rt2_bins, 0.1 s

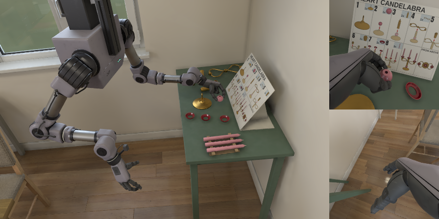R 242 -297 70, 36 55 -75, 26 -84 -48, 96, tips 15 -12 123, 26 105 124, 5 106 125, -16 106 122, -40 102 103. L 547 351 80, 45 -52 -73, -73 -68 3, 34, tips 15 -21 124, 23 -70 125, 5 -71 125, -12 -41 57, -27 -39 52. Base. Camera 661 -943 1033, -28 73 -62, 96 27 -10

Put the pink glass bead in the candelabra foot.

0 128 128 128 128 128 128 0 128 128 128 128 128 128 128 128 128 128 128 128 128 128 128 121 131 132 128 129 143 204 128 128 128 128 128 128 128 128 128 128 128 128 128 128 128 128 128 128
